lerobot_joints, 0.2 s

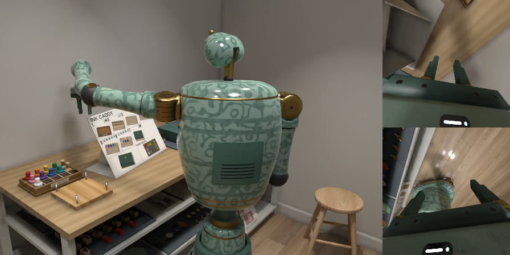R joints 1 -1 -4 101 38 -117 43, 351 -216 691, 0 0 -100, 0 -100 0, 110. L joints 106 73 -86 61 131 -126 17, 454 619 1087, 2 -1 -100, 27 96 0, 36. Torso joints 336. Base. Camera -1226 298 1573, 94 -11 -32, -11 -99 2
{"right_j1.pos": 1.4, "right_j2.pos": -0.9, "right_j3.pos": -4.0, "right_j4.pos": 100.6, "right_j5.pos": 38.0, "right_j6.pos": -117.2, "right_j7.pos": 43.1, "right_grip.pos": 100, "left_j1.pos": 105.8, "left_j2.pos": 73.3, "left_j3.pos": -85.9, "left_j4.pos": 61.3, "left_j5.pos": 131.5, "left_j6.pos": -126.1, "left_j7.pos": 16.9, "left_grip.pos": 33, "t1.pos": 336.3, "forward.pos": 0.0, "left.pos": 0.0, "turn_left.pos": 0.0}

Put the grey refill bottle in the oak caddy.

{"right_j1.pos": 1.4, "right_j2.pos": -0.9, "right_j3.pos": -4.0, "right_j4.pos": 100.7, "right_j5.pos": 38.1, "right_j6.pos": -117.2, "right_j7.pos": 43.1, "right_grip.pos": 100, "left_j1.pos": 106.0, "left_j2.pos": 69.5, "left_j3.pos": -85.7, "left_j4.pos": 57.7, "left_j5.pos": 131.0, "left_j6.pos": -126.6, "left_j7.pos": 17.3, "left_grip.pos": 33, "t1.pos": 336.3, "forward.pos": -0.1, "left.pos": 0.1, "turn_left.pos": 0.0}
